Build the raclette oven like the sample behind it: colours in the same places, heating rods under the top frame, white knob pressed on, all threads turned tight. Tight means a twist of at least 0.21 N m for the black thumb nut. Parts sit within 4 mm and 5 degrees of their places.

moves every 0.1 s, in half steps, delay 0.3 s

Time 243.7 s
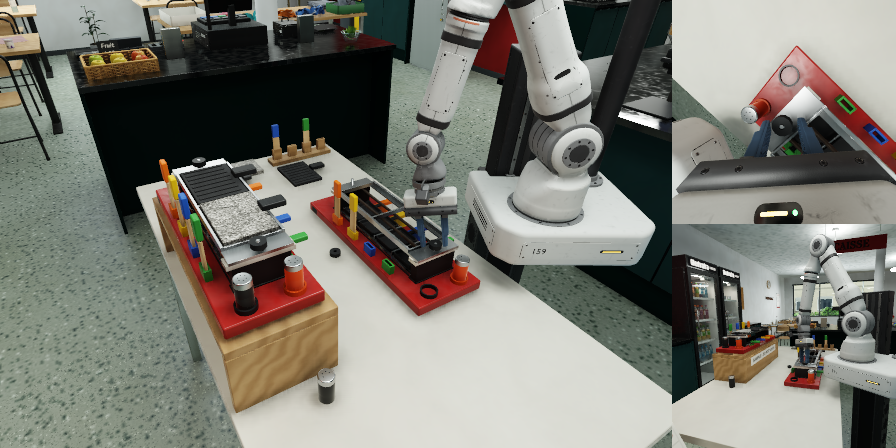C534 R559651452517597485402517502038e576505464

R500500500494470504500
R496500498502510498500
R496500498506534496500
R496500498510546494500
R496500498510550492500
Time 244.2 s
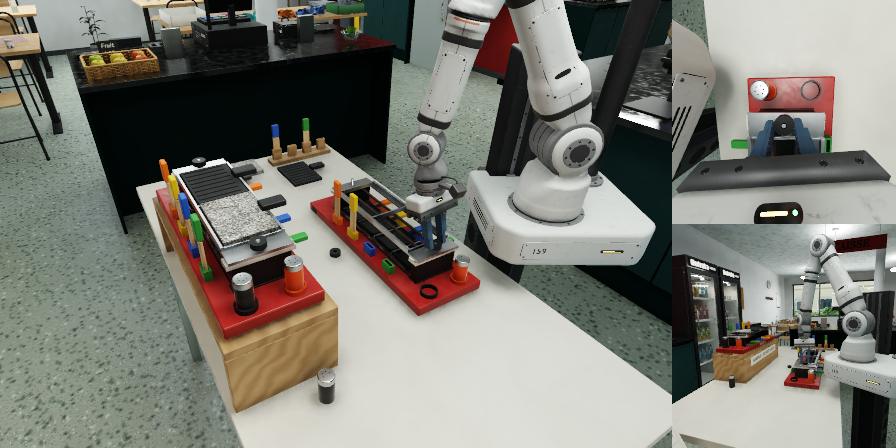C534 R560651452517597484418505444027e576505464

R496500498508542492500
R496500498506530492500
R496500498504522494500
R496500498504520494500
R496500498504520494500
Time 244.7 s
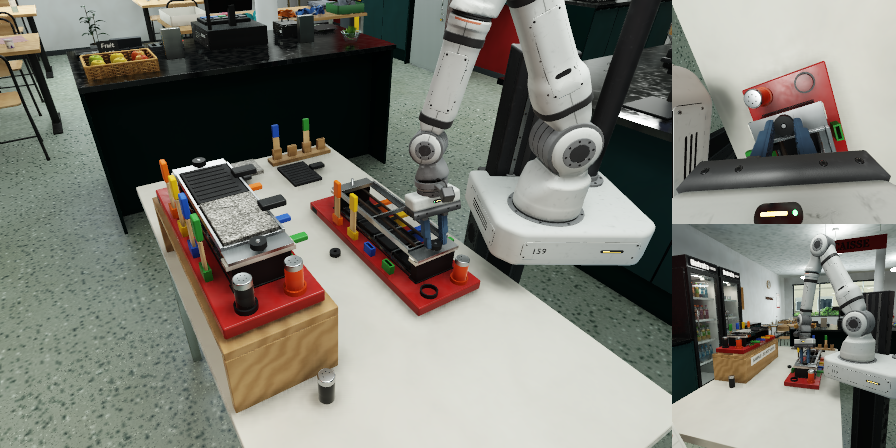C534 R560651452515598485404511476027e577505464

R496500498504518494500
R496500498504526494500
R496500498506540492500
R496500498508548490500
R496500498508550490500
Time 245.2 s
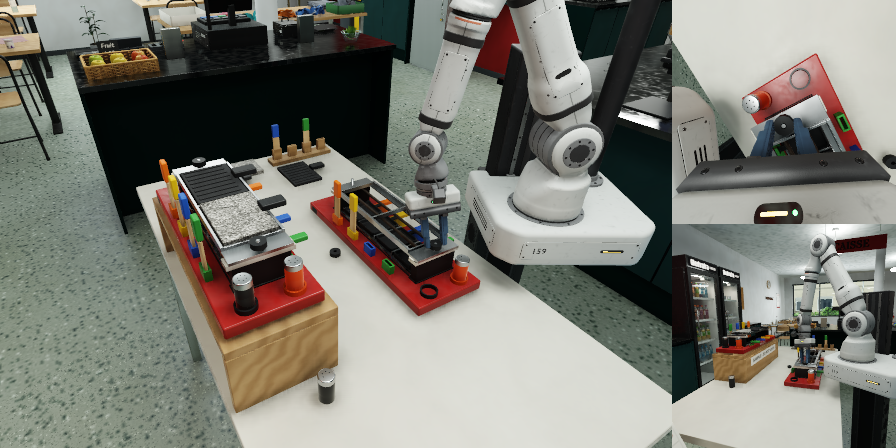C534 R560651452516598485401515491027e577505464

R496502498508552490500
R496502498508552490500
R496502498508550490500
R496502498508550490500
R496502498508552490500
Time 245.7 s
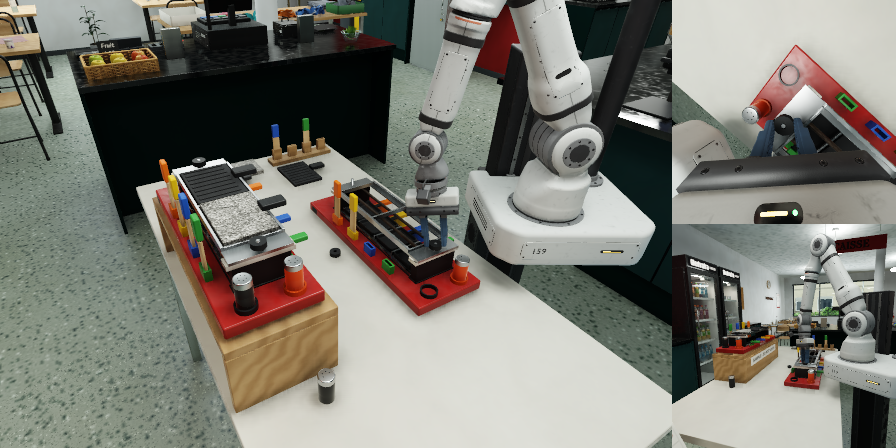C534 R560651452516598485407520532027e577505464

R496502498509552490500
R496502498510550492500
R496502498508550492500
R496502498508552492500
R496502500508552492500
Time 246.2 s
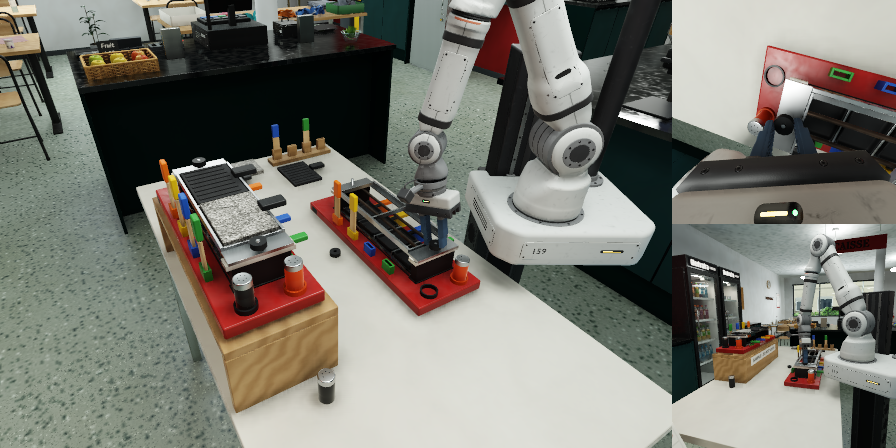C534 R560651452517597485431522569028e577505464

R496502500508550492500
R496502500508550492500
R496502500510552492500
R496502500510552492500
R496502500510550494500
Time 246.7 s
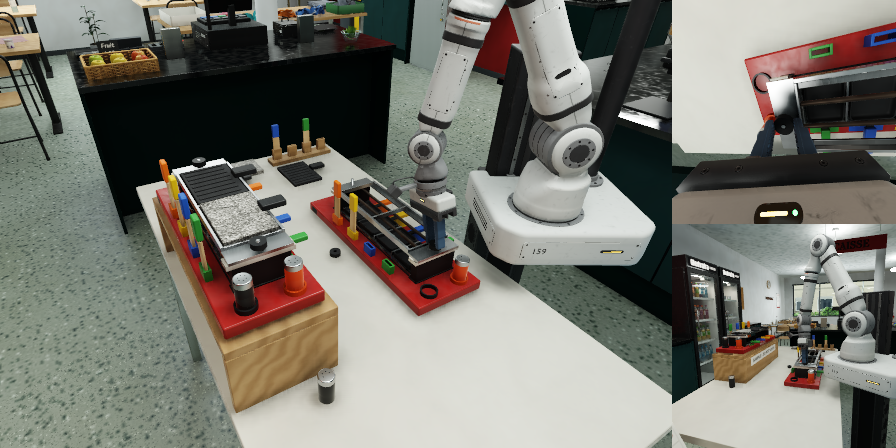C534 R560651452517597484468520592027e577505464

R496502500510550494500
R496502500508538496500
hold
hold
R500500500500500500500
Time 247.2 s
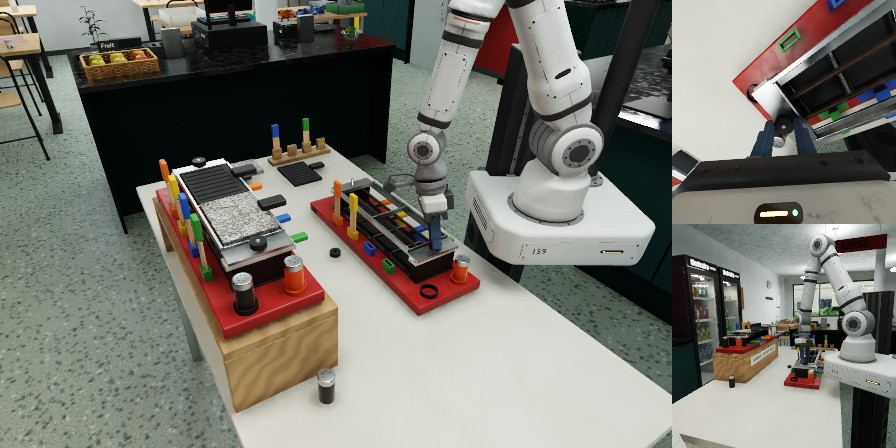C534 R560651452517597484510514598027e577505464

hold
hold
hold
hold
R500500500500500500511
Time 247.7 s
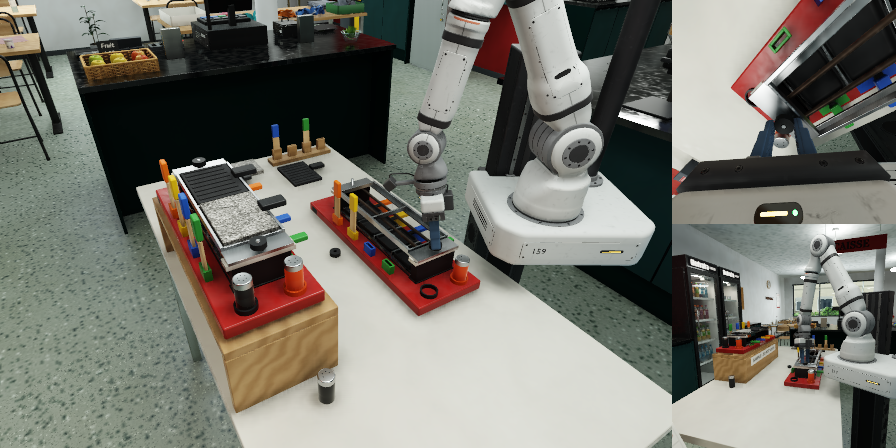C534 R560651452517597484514514598027e577505464

hold
hold
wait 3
R498500500498480504500
R496502500491440510500
R496502500485408515500
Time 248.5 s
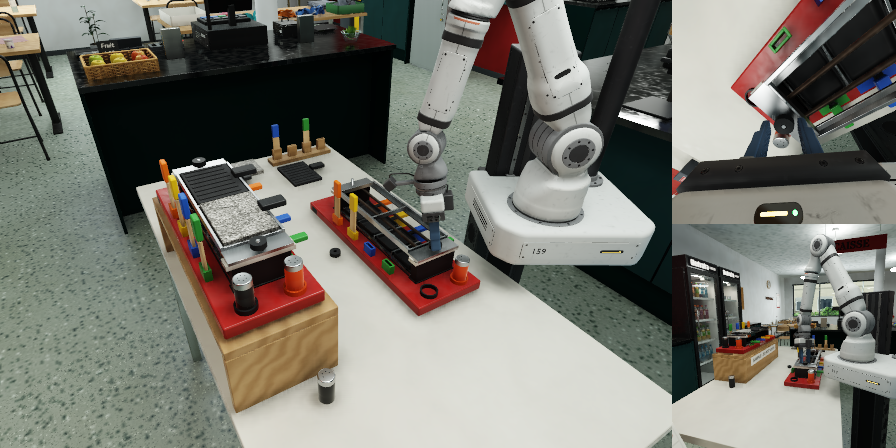C534 R560651452517597484514514598038e577505464

R498502500483396517500
R500500500483394517500
R502500500483394517500
R500500498483394517500
R498500498481394517500
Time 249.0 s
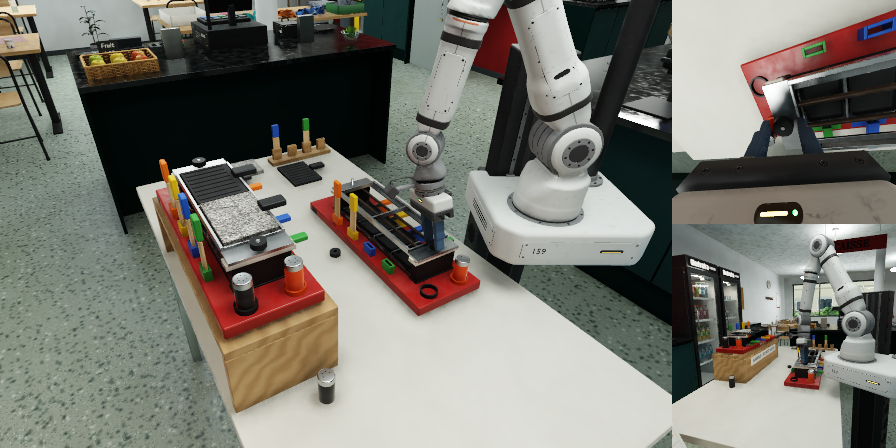C534 R559652452517597485451522585038e576505464

R500500498481394517500
R500500500481394517500
R500500500483394517500
R500500500483394517500
R500500500487418513462
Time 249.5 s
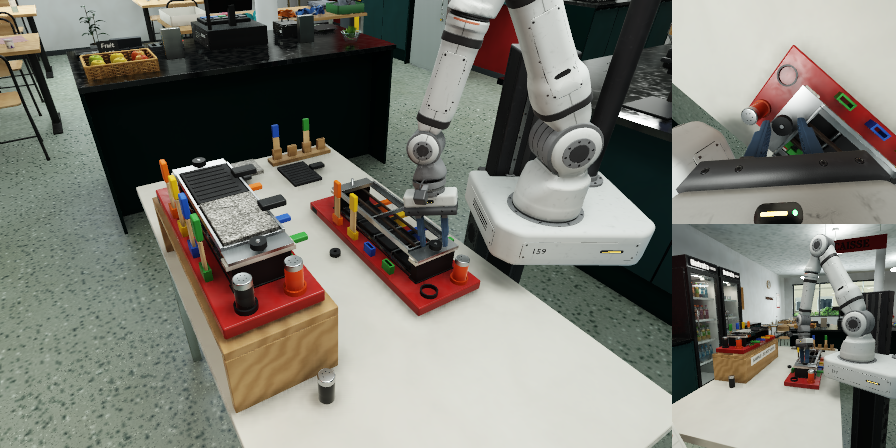C534 R559651452516597485402518506038e576505464

hold
R500500500500504498500
R496500498506532496500
R496500498508546494500
R496500498510550492500
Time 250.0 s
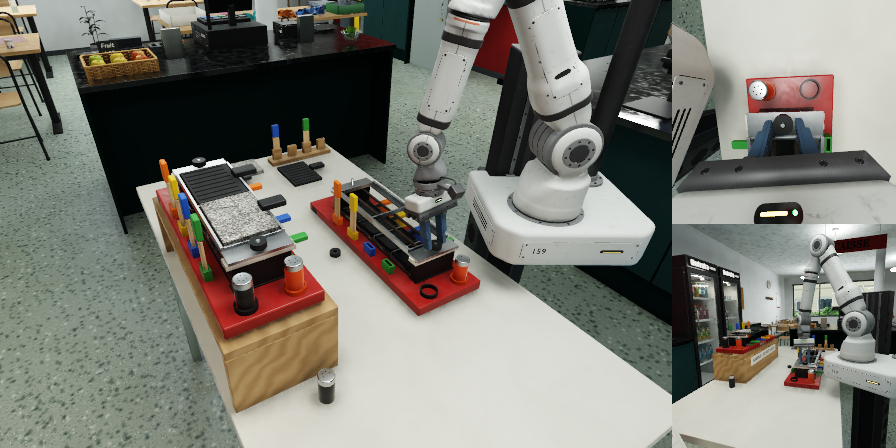C534 R560651453517597485417506445027e576505464

R496500498508544492500
R496500498506532492500
R496500498504524494500
R496500498504520494500
R496500498504518496500
